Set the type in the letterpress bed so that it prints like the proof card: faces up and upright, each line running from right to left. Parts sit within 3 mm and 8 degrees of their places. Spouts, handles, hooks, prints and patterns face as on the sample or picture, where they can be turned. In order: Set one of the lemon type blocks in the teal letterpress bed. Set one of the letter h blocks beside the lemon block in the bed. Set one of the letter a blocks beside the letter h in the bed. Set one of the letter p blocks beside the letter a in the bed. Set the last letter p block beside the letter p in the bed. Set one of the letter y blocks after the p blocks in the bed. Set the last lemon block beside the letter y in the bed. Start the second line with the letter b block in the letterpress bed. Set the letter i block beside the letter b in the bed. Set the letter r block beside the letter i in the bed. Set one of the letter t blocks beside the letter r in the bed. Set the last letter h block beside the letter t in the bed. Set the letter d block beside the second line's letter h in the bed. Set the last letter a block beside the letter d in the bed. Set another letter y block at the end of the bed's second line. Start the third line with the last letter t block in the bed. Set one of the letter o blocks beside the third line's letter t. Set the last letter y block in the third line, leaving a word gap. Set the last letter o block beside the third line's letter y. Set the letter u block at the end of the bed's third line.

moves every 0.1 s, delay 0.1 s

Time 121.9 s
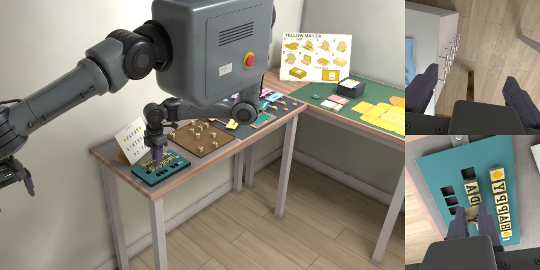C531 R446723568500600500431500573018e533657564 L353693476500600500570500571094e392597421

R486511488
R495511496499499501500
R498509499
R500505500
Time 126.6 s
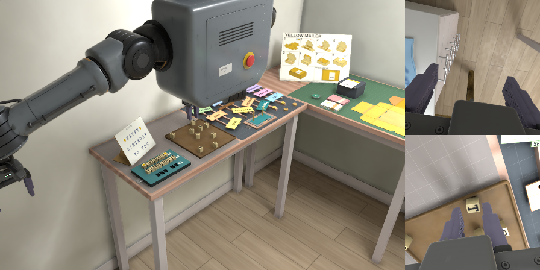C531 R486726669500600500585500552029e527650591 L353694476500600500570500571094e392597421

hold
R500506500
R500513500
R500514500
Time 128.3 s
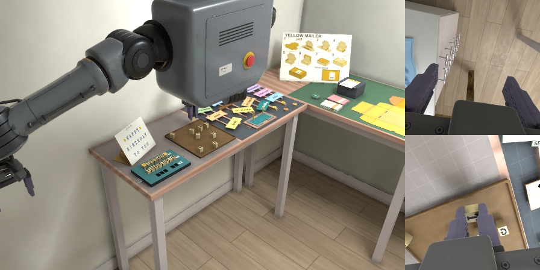C531 R486723667500600500583500556018e529652587 L353694476500600500570500571094e392597421

R491497454500474500500
R490499444500468500500
R489501439499466500500
R489501439499465500500
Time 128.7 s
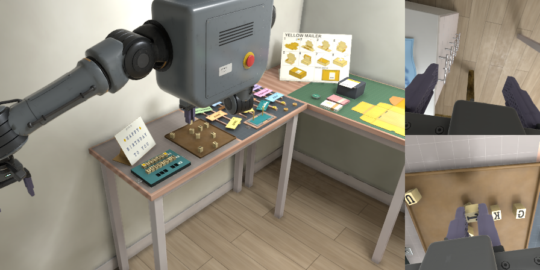C531 R482722646500600501553499585018e536656571 L353693476500600500570500571094e392597421

R489500439500464500500
R490501439500465500500
R489501439499465500500
R488500439499465500500
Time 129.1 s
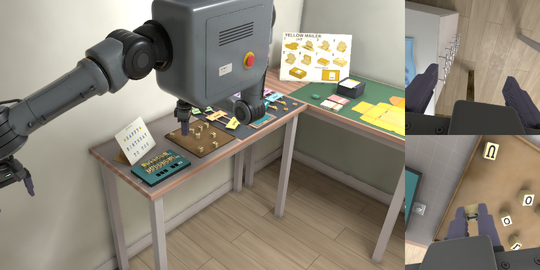C531 R477722615500600501495499600018e545657559 L353694476500600500570500571094e392597421

R489500439499465500500
R489501440499465500500
R490502445499468500500
R491503453500472500500
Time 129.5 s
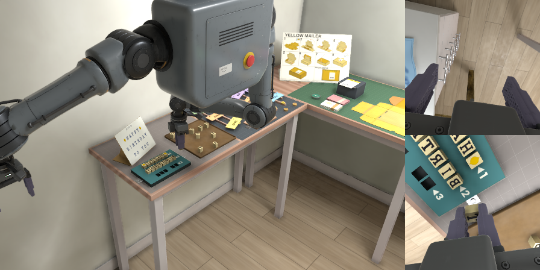C531 R473722591500600500450500587018e553656557 L353694476500600500570500571094e392597421

R494507467500481500500
R496511482499489500500
R498512492499495500500
R500510498
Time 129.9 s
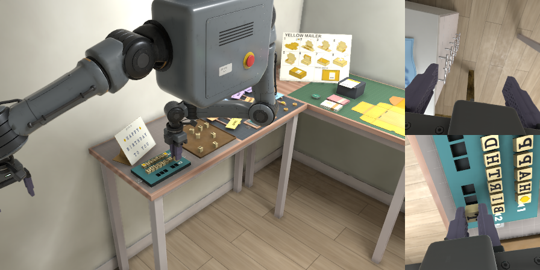C531 R471726578500600500429500571018e555656561 L353693476500600500570500571094e392597421

hold
hold
R500500501
hold
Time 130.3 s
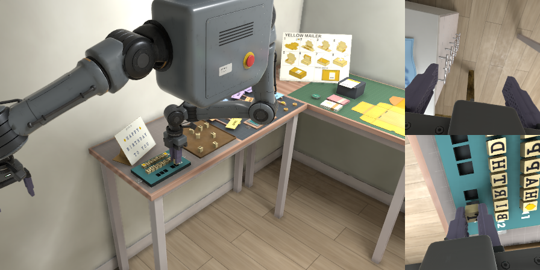C531 R471727579500600500429500571018e555656562 L353693476500600500570500571094e392597421

hold
hold
R500503500
R500505500
R500506500
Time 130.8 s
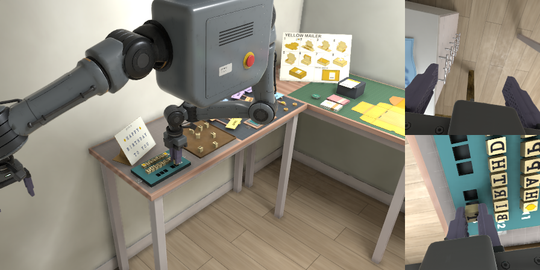C531 R471729579500600500429500571018e555656563 L353694476500600500570500571094e392597421

R499506500
R499507500
R500508500
R500505500
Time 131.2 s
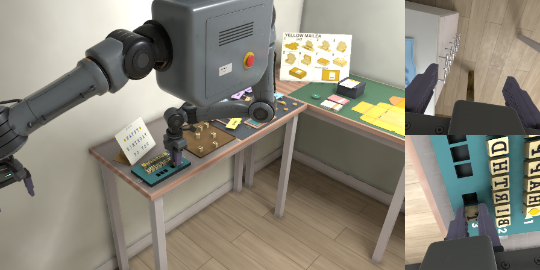C531 R471732579500600500429500571018e555656566 L353694476500600500570500571094e392597421

hold
R501501500
hold
R501501500500500500511
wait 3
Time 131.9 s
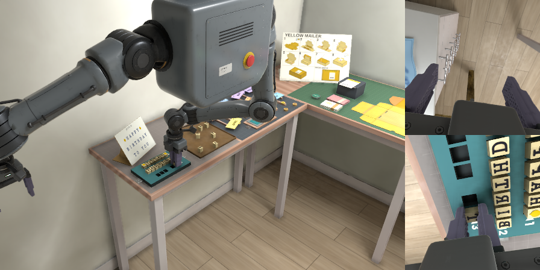C531 R471732579500600500430500571018e555656566 L353694476500600500570500571094e392597421

hold
hold
R500499500
R500494500
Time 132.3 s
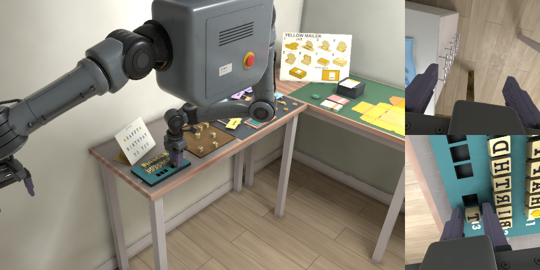C531 R471732579500600500430500571029e555656566 L353693476500600500570500571094e392597421

R500488501
R502483507500497500500
R506482516500492500500
R513488532500486500500
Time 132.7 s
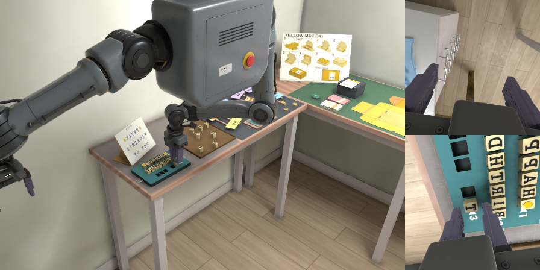C531 R473725584500600500424500564029e555656561 L353693476500600500570500571094e392597421

R519495547500480500500
R522499557500475500500
R524500561500473500500
R525500562500473500500
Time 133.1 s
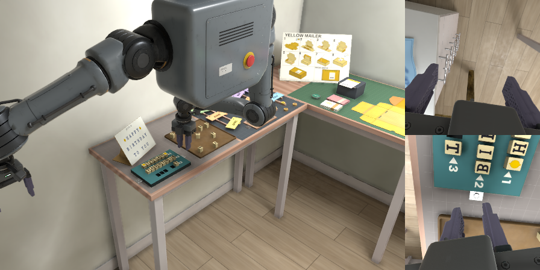C531 R481724606500600499407500537029e549657561 L353693476500600500570500571094e392597421

R525500561500473500500e487500525
R523501557501475500500e493498527
R520504549501478499500e501496533
R514505536501484499500
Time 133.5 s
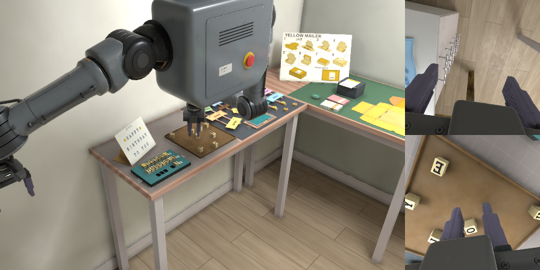C531 R492725633500600500400500496029e546656574 L353694476500600500570500571094e392597421

R508504520500491500500
R503503507
R501501502
R500500500501500500500
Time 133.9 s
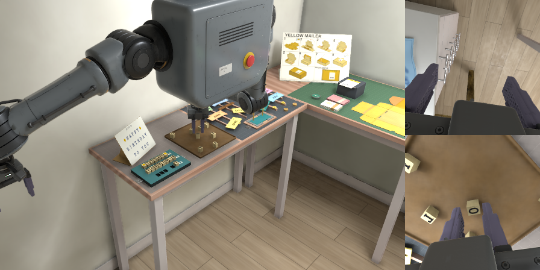C531 R493726636500600499400500491029e547655580 L353693476500600500570500571094e392597421

hold
hold
R499506500
R500512500
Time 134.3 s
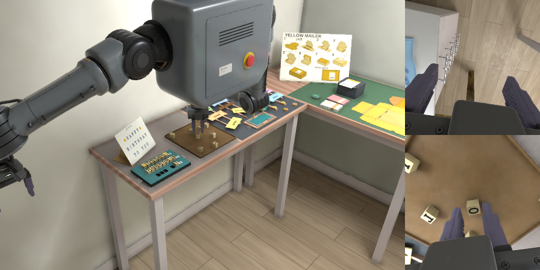C531 R493727636500600500400500491029e549655581 L353693476500600500570500571094e392597421

R501514500
R500512500500500500471
R500507500
R500502500
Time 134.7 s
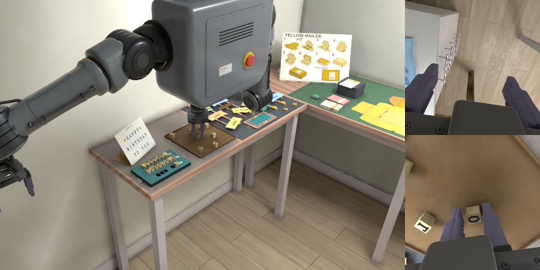C531 R493732636500600500400500491028e552654583 L353693476500600500570500571094e392597421

hold
hold
hold
R500499500
R500493500
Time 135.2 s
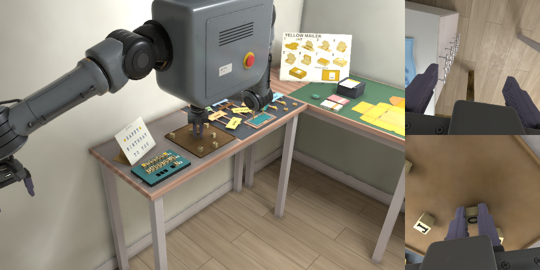C531 R493732636500600500400500491018e552654583 L353694476500600500570500571094e392597421

R500487500
R499482498500501500500
R496479494500502500500e475507476
R492484483500507500500e474508463
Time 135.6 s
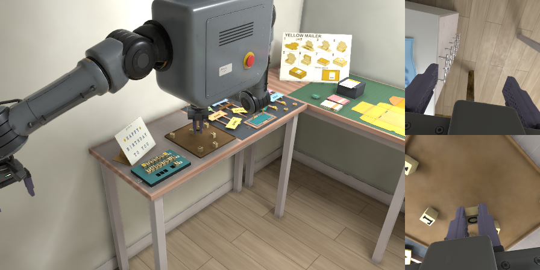C531 R492724635499600500400500493018e546656577 L353694476500600500570500571094e392597421

R487492468499513500500e485506459
R482497455500518499500e501502461
R476499447500522499500e513500467
R474500442500524500500
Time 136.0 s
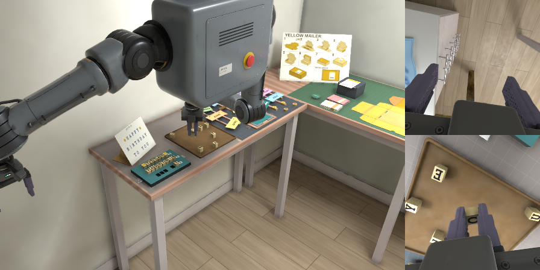C531 R485722617500600500402500519018e545657560 L353693476500600500570500571094e392597421

R474500441500524501500
R474500440500524500500
R474500441500524500500
R476501446500523501500
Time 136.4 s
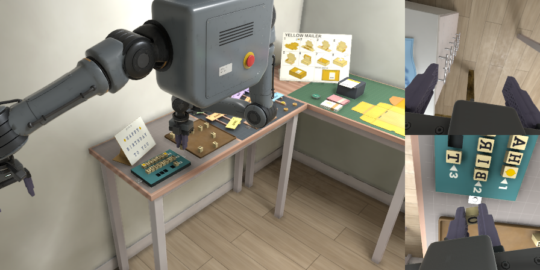C531 R473722590500600501415500553018e553656557 L353693476500600500570500571094e392597421

R480503453499519501500
R485507467499513500500
R491511481500508500500
R496511493
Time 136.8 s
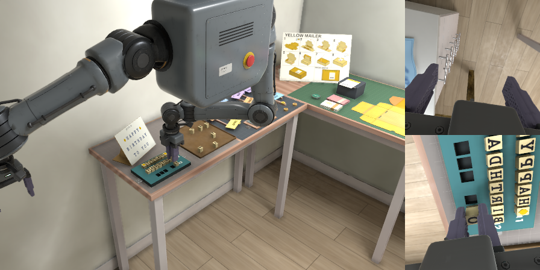C531 R467726575500600501429500571018e554656561 L353693476500600500570500571094e392597421

R500509498
R499504500
hold
hold
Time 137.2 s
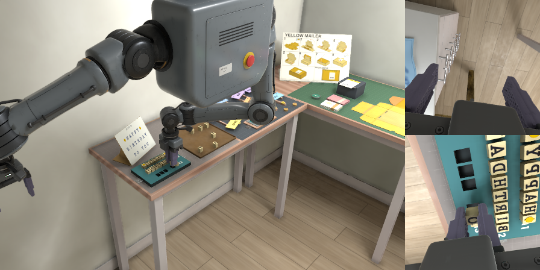C531 R467727574500600500429500571018e553656562 L353693476500600500570500571094e392597421

hold
R500503500
R500505500
R500506500
R500507500
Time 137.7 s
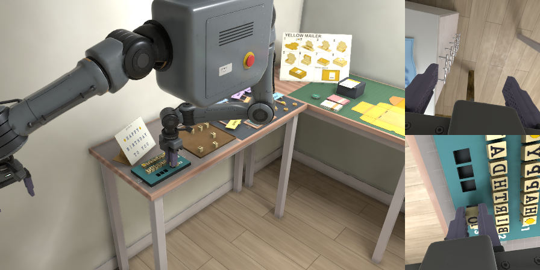C531 R467729575500600500429500571018e553656563 L353694476500600500570500571094e392597421

R500508500
R501508500
R501505500
hold
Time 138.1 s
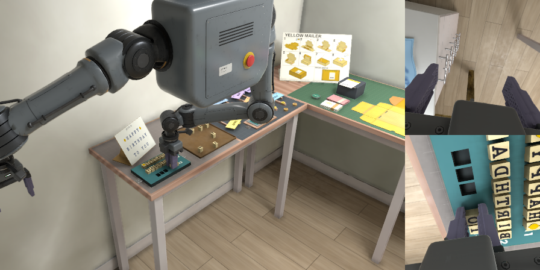C531 R467732575500600500429500571018e553656565 L353693476500600500570500571094e392597421

hold
R500501500500500500511
hold
hold
hold
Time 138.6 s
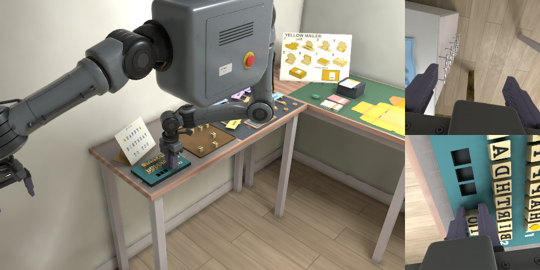C531 R467732574500600500429500571029e553656565 L353694476500600500570500571094e392597421

hold
hold
R500498500
R500493500
R500488500
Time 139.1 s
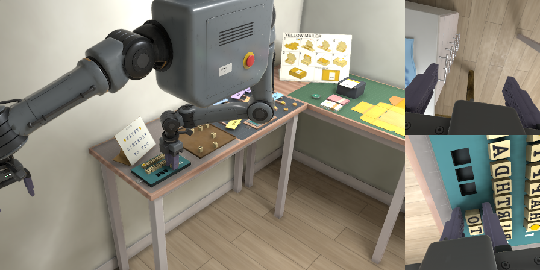C531 R467730575500600500429500571029e553656564 L353693476500600500570500571094e392597421

R504484504
R510483509
R521488518
R530494527499499500500
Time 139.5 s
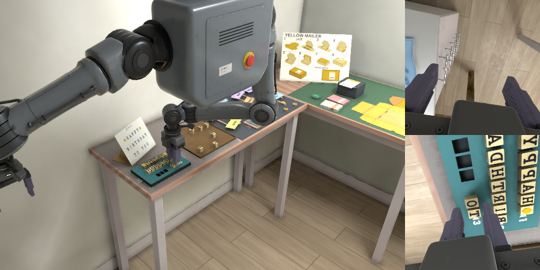C531 R473724581500600500429500570029e557656559 L353693476500600500570500571094e392597421

R538498534500498500500
R541500537
R542500539500498500500
R541500538
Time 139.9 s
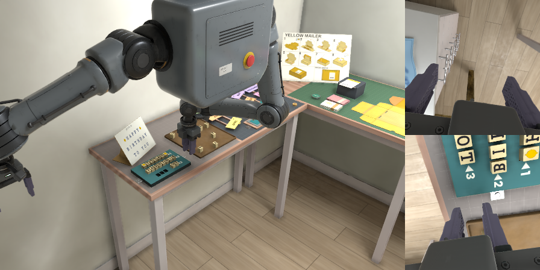C531 R489724595499600500427500569029e562654550 L353694476500600500570500571094e392597421

R541500537500499499500
R541501538501498499500
R538502535
R533504530500499500500
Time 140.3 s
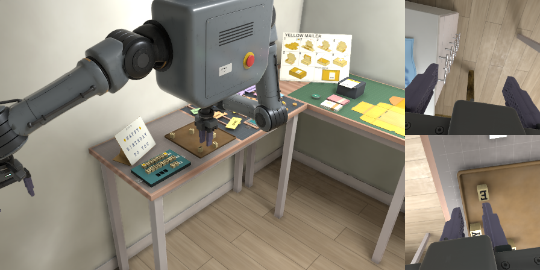C531 R508725613500600500426500567029e558654545 L353694476500600500570500571094e392597421

R522505521
R512504512
R506502506
hold
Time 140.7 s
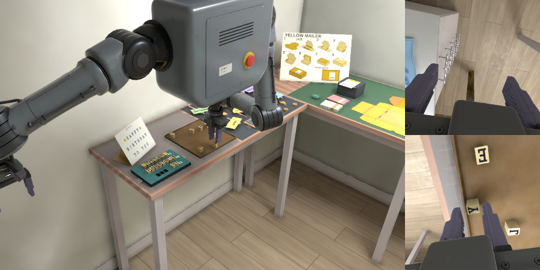C531 R513726618499600499425500566029e556655547 L353694476500600500570500571094e392597421

hold
hold
R500507499
R500513499
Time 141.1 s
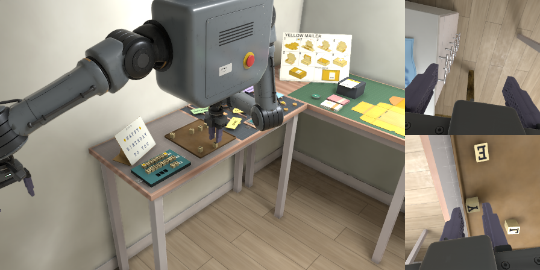C531 R513727618500600500425500567029e558655548 L353693476500600500570500571094e392597421

R501514500
R500511501500500500471
R500507500
hold
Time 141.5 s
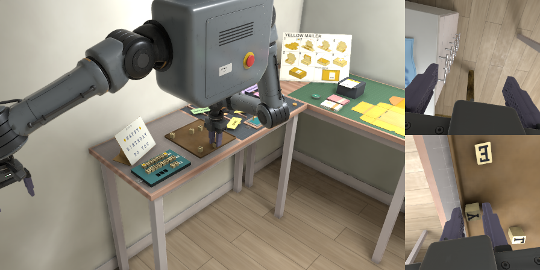C531 R513732618500600500425500566029e562654552 L353694476500600500570500571094e392597421

hold
hold
hold
R500499500
R500493500
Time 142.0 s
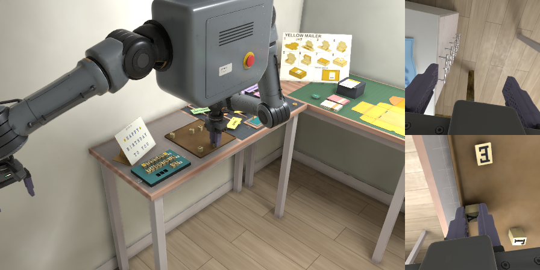C531 R513732618500600500425500566018e562654552 L353694476500600500570500571094e392597421

R500487500
R498481499500501500500
R497479498500504500500
R491484493500514500500
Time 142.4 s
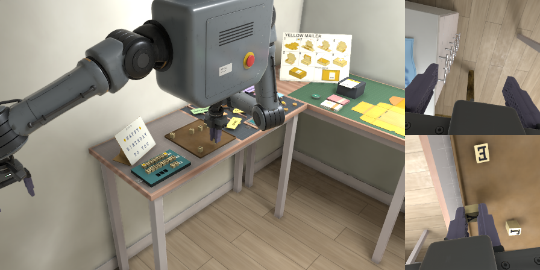C531 R512724617499600500429500571018e554655546 L353693476500600500570500571094e392597421

R486491487500524499500
R480496481500535499500
R475499477500543500500
R472500475500547501500
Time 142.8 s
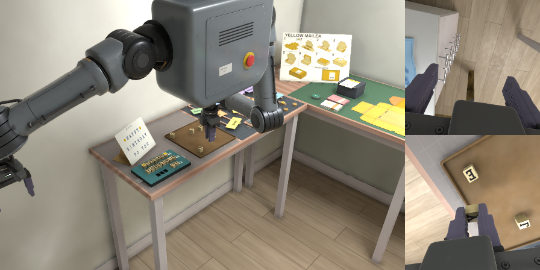C531 R504722609500600500470500595018e557654541 L353694476500600500570500571094e392597421

R472500475500548500500
R472501474500549500500
R472500474500549500500
R473500475500548500500
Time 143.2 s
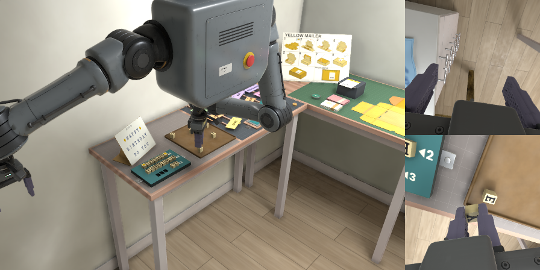C531 R492722598500600500542500591018e563653545 L353694476500600500570500571094e392597421

R472500475500548500500
R472500474500549500500
R472500474500549501500
R472500475500548501500
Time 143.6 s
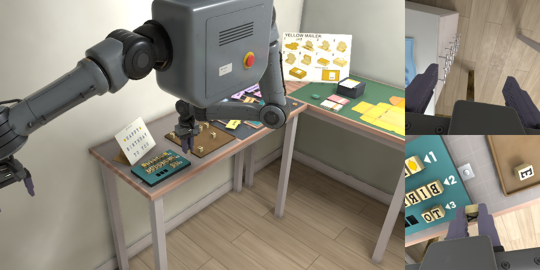C531 R480722586500600500592500539018e562654552 L353694476500600500570500571094e392597421

R472500475500549500500
R472500475500549500500
R473500475500548500500
R475500477500544500500
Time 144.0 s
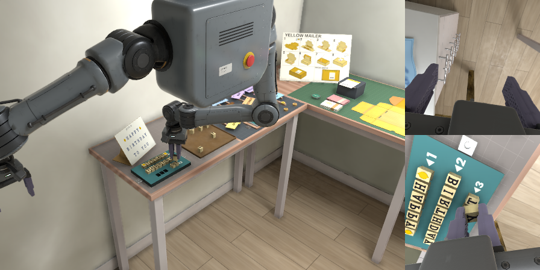C531 R468722575500600500594500466018e553656559 L353694476500600500570500571094e392597421

R478502481500538500500
R484506486499527500500
R491510491500515500500
R497511496500506500500
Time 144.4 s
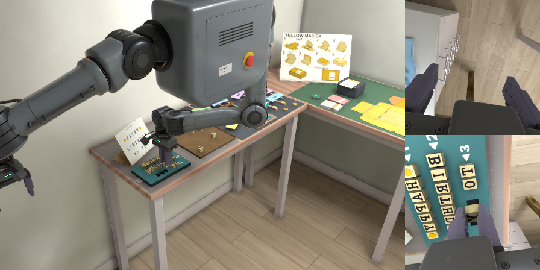C531 R460725568500600500571500430018e544657557 L353693476500600500570500571094e392597421

R500509499500502500500
R501505500
hold
R500500501
